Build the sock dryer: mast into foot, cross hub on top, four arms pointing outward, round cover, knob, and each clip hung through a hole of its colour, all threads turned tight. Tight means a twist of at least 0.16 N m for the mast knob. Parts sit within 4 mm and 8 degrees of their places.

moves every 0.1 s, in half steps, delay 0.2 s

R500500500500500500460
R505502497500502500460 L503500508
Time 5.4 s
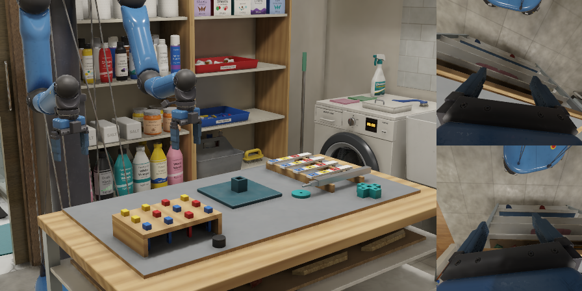C516 R382633708500600500568500574094e340597773 L474633743500600500568500574094e435587812

R518504492501504499460 L507498519501502499500
R538504481503510497500 L517496539501508496500
R560506468502520494500 L528496562501514493500
R578506460506530490470 L536494583502522489500
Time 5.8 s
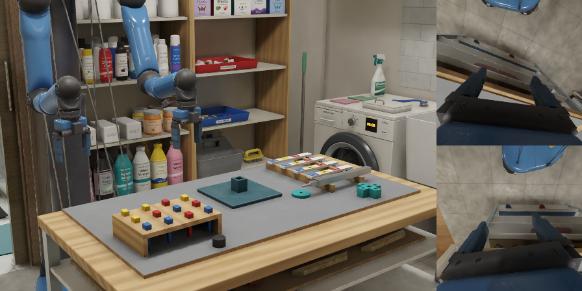C516 R385634707501600500569499572087e341597771 L475633746501600500569499573094e435587814

R591500455509542487500 L540490594503528484500
R589492454512550484500 L541486598504534480500
R582484458515552484500 L541482598507540477500
R576480463517552483500 L539478598511544475500
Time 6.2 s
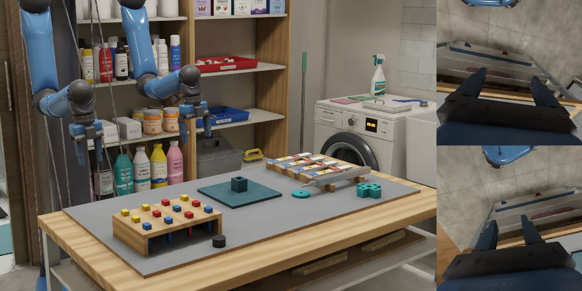C516 R402634698509599505585490551050e350596759 L483631765511599500580491559094e432592825

R570476466519552485500 L539476598511546475500
R565474466522552487500 L539476598513546477500
R562472469523552489500 L539476598513546477500
R561472471523550489500 L538474595511544478500
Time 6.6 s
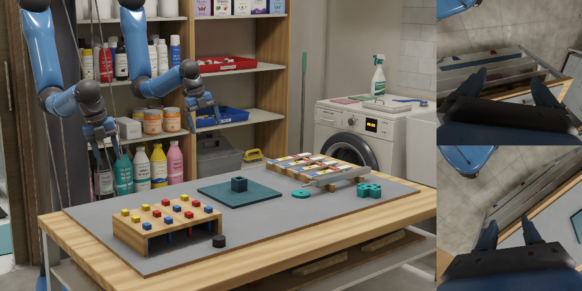C516 R417631690522597511596477517050e358593747 L491627783526596500591475532094e424596839

R559470470523550489500 L536474596513542479500
R558468471525552490500 L536474596512540481500
R558466471526552491500 L536474596509536481500
R558466468527550494500 L534474591506528484500
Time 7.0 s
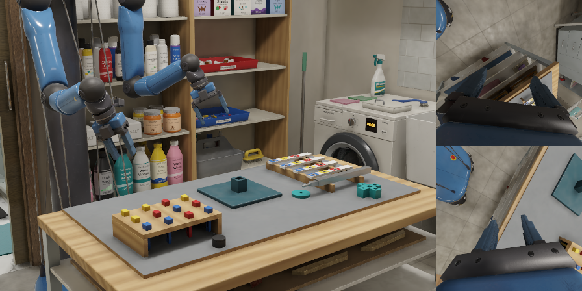C516 R430625684535592518592470475050e365588737 L499621805541591497591459498094e414597849

R559466467527550494500 L532478582505522488500
R560464468524552494500 L525484562504514493500
R562464467524552494500 L517490541503506497500
R564462464524552494500 L509494524501502499500
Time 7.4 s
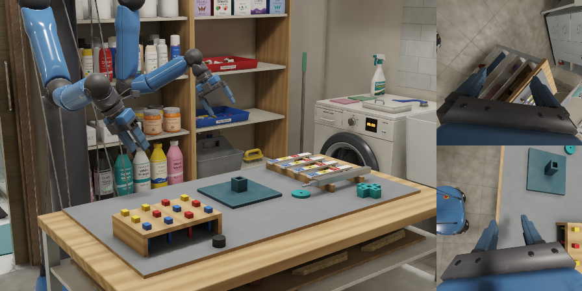C516 R443617677547586520573475437050e371583729 L506616825550586491583449476094e407596851

R567460461524552494500
R573458457522550496500
R578454451521550494500
R578454451515544495500
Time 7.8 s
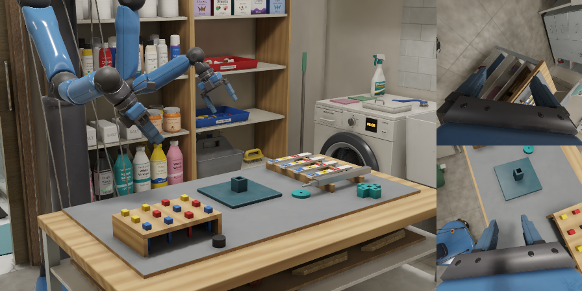C516 R458609669557581514541487410050e377576723 L509614831551585490581448473094e407596850

R574458456510534495500
R556468467507522495500
R536478478504512498500
R518488489
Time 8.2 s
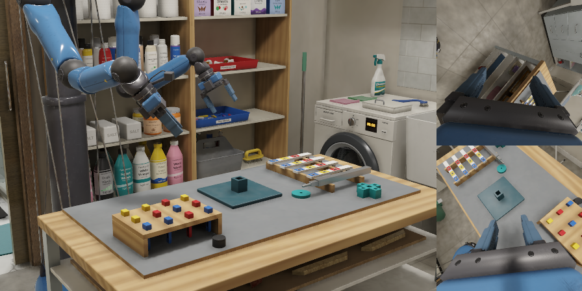C516 R475600658563577505510498401050e387565716 L508614830551585490581448473094e407596850

R505494497499502499500
hold
L500498500
hold
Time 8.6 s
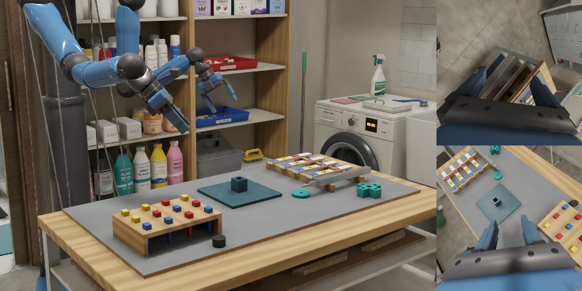C516 R480597655564577503504500400050e390560714 L508615830551585490581448473094e407596850

hold
hold
B502500502
B506499506
B510498511
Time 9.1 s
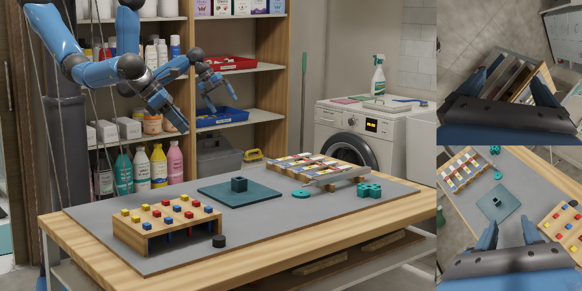C516 R480597655564576503504500400050e390561714 L509614830551585490581448473094e407596850

R503502497 B513497515
B516496518
B520496521
B523495525
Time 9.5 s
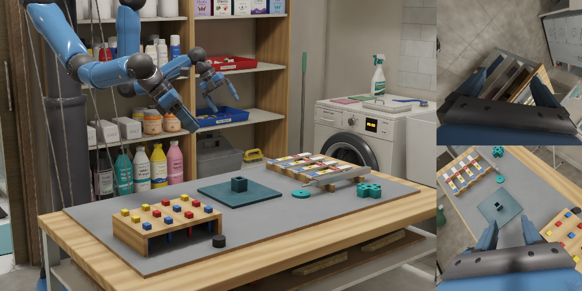C516 R488596656564576505508500400050e395561712 L511614832552585492582448476094e408596848

B525495528
B527494531
B530494533
B532494535
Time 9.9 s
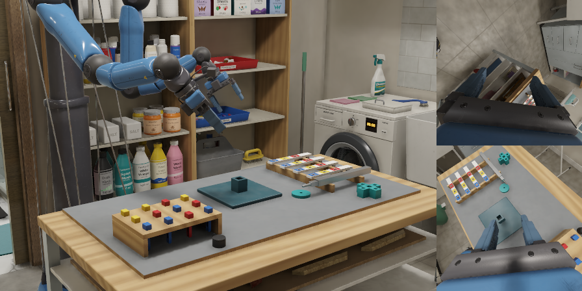C516 R505597657564576509515500401050e409561706 L515614835552585495584448482094e412596843

B534494537
B535494538
B535493539
B535493539
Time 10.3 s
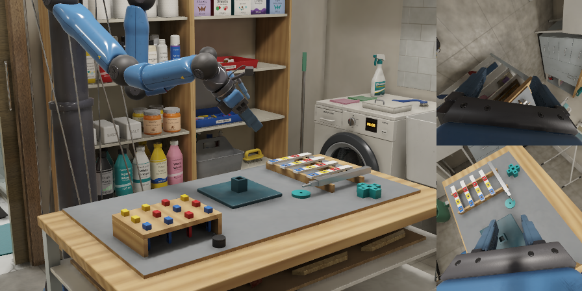C516 R534597663562576517527500404050e430561701 L523614840552585502585448492094e418596837

B536493539
B536494539
B534494538
B533493537
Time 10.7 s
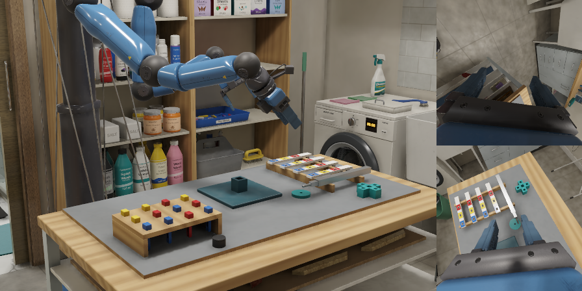C516 R562597672560576524538500408050e454560697 L529614846552585508585448502094e426596831

B531493535
B530494533
B527495530
B525495527
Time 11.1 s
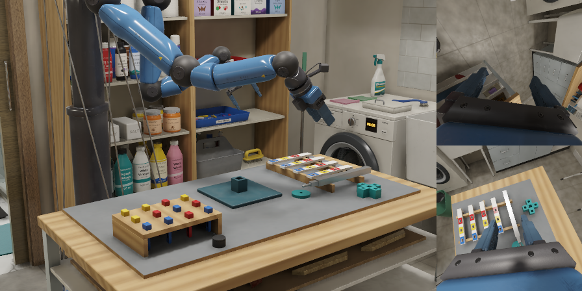C516 R586597683556577531548500412050e477560696 L535614853550585514585448512094e434596826

B522496524
B519496521
B516497518
B512497514
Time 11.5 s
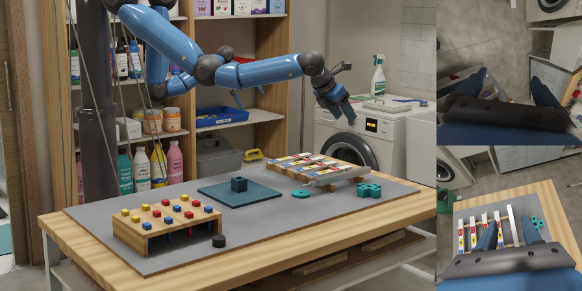C516 R603597693554577535555500417050e495560697 L538614858549585518584448519094e440596823

B509498510
B505499506
hold
hold
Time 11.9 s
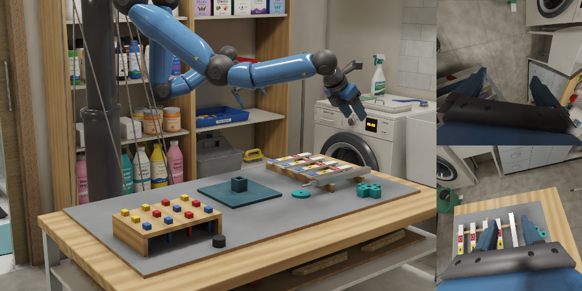C516 R611597698552577537558500419050e503560698 L540615861548585519583448522094e443596822

hold
R499504501 L499504501
R500516500e500516500 L500516500e500516500
R501530499e500532500 L501530499e501534501
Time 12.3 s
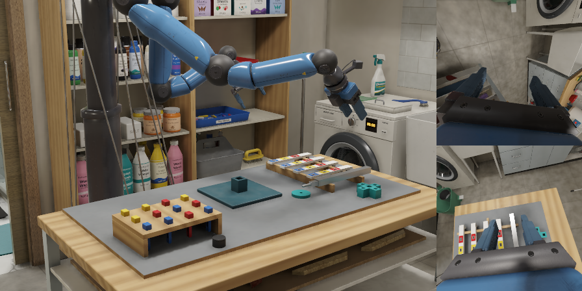C516 R611597699552576538558500419050e504560699 L539614861548585520583448522094e444596822

R501542499e500542500 L501542499e500542500
R500550500e500542500 L500550500e496540499
R499550501e500542500 L500550500e496540499
R499542501e500540500 L499542501e500540500
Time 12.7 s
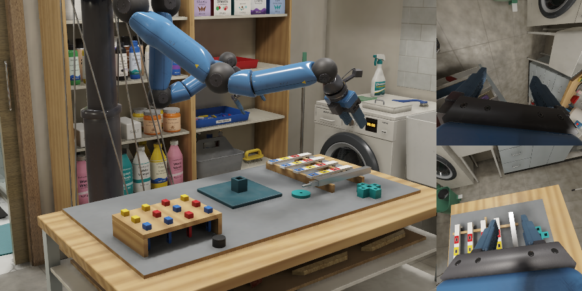C516 R611603699552576538558500419050e504566699 L539621861548585520583448522094e443602822

R500538500e500540500 L499538501e500540500
R500538500e500540500 L500538500e500540500
R500538500e500540500 L500538500e500540500
R500540500e500540500 L500538500e500540500
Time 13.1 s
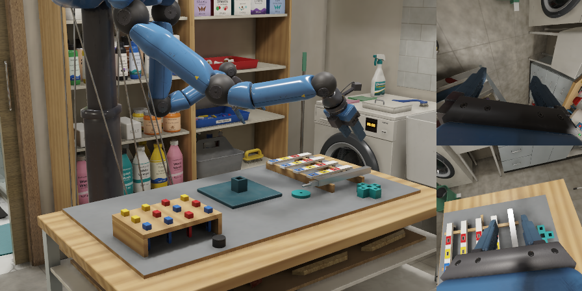C516 R611614699552576538558500419050e504575699 L539632861548585520583448522094e443611821

R499538499e500540500 L500536500e501540501
R499536499e500540500 L499536499e500540500
R500538500e500540500 L499538499e500540500
R500534500e500540500 L500536500e501542501
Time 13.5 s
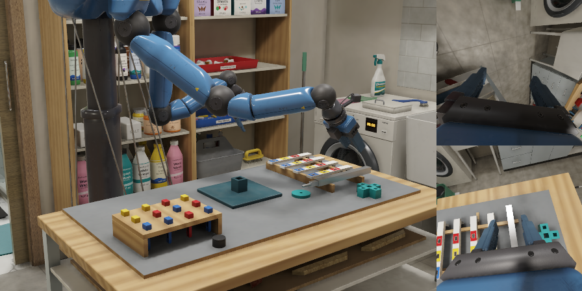C516 R611622699552576538558500419050e504584699 L540640861548585520583448522094e443620821

R500522500e500534500 L500524500e506536502
hold
hold
hold
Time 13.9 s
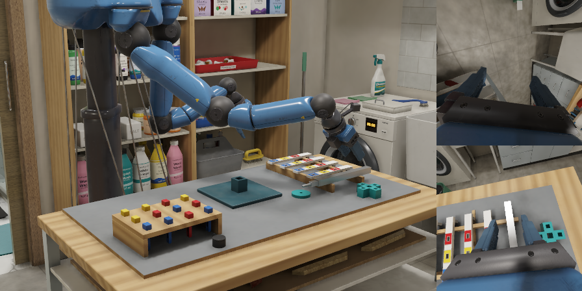C516 R611629699552577538558500419050e504593699 L539647861548585520583448522094e443629822

hold
hold
R499508499
R497516497
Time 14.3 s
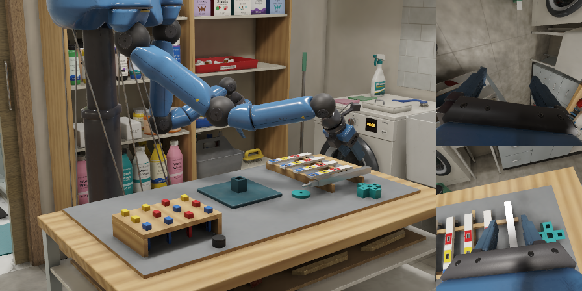C516 R611629699552576538558500419050e504593699 L539647861548585520583448522094e444629822

R497522497
R497526497
R497522497
R499514499
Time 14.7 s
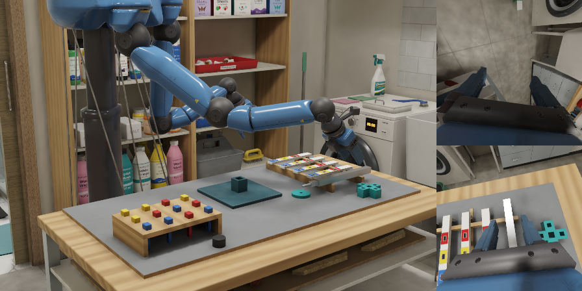C516 R611633698552577538558500419050e504593698 L539647861548585520583448522094e444629822

hold
hold
hold
hold
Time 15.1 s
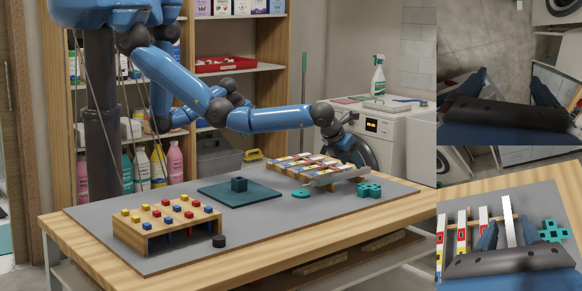C516 R611635698552576538558500419050e503594698 L539647861548585520583448522094e443629822

hold
R496510502
R495520503
R496528502
R497530500
R497530500
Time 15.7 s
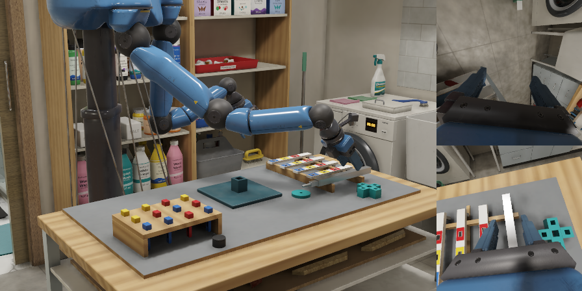C516 R610638698552577538558500419050e503595699 L539647861548585520583448522094e443629822

R500524500500500500460
R500514500500500500460
R500506500500500500460
R500502500500500500464
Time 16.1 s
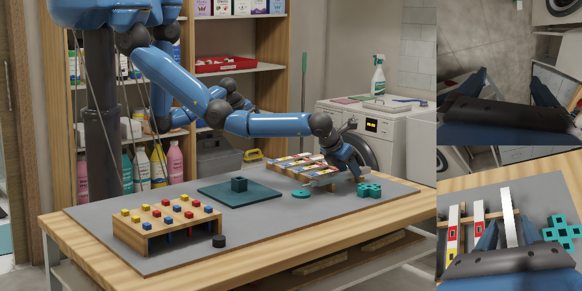C516 R610644698552577538558500419050e502595699 L539647861548585520583448522094e443629822

R500500500
hold
hold
hold
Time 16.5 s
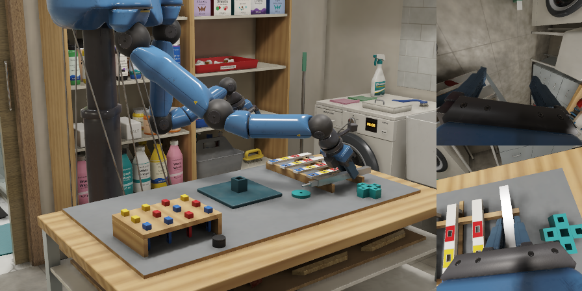C516 R610645698552576538558500419023e503595699 L539647861548585520583448522094e443629822

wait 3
R500498500
hold
hold
R500486500
R499470501
R496456502496498502500
R489448498493496502500
R467452489485488502500
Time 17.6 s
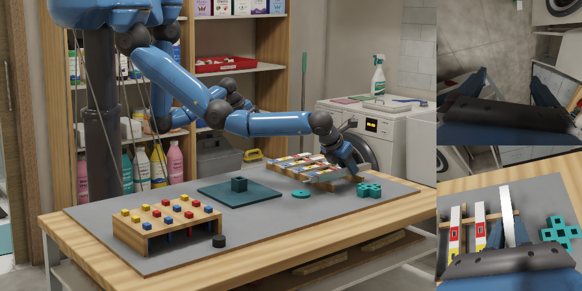C516 R610641698552577537558500419023e502595699 L539647861548585520583448522094e443629822

R442464484473480503500
R421470478462474504500
R408474474455470503500
R408476472452468503500
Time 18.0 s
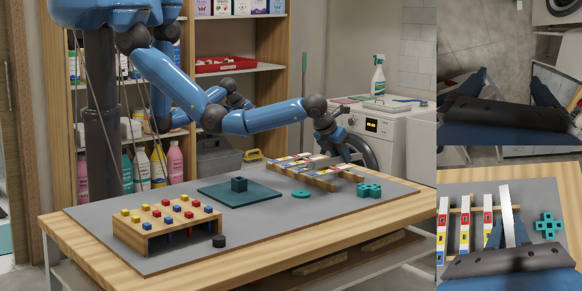C516 R601631696547583530567488427023e499599700 L539647861548585520583448522094e444629822

R413478471451468504500
R420480472451470504500
R426482475449470503500
R431482476448470505500
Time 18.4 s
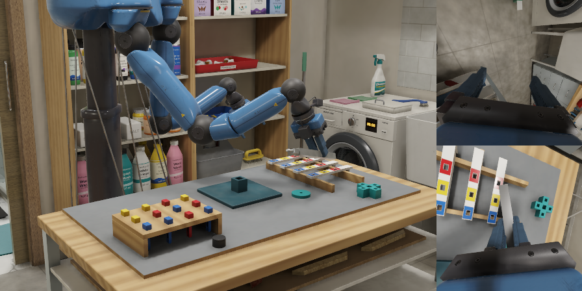C516 R581626690541591509582467452019e490609703 L539647861548585520583448522094e444629822

R435480477448472505500
R435478477447472506500
R434476479448472507500
R429476480448474510500
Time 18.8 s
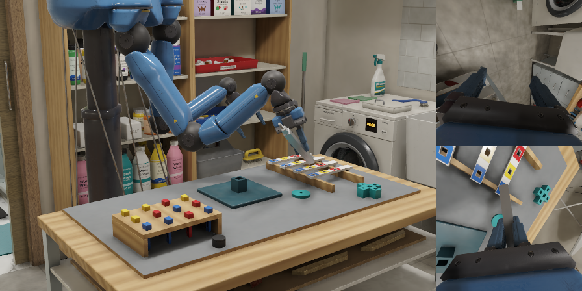C516 R567622684540590482589457486020e481615708 L539647861548585520583448522094e444629822

R424476481450474512500
R415474478450472514500
R407476479451470516500
R400482481454470518500
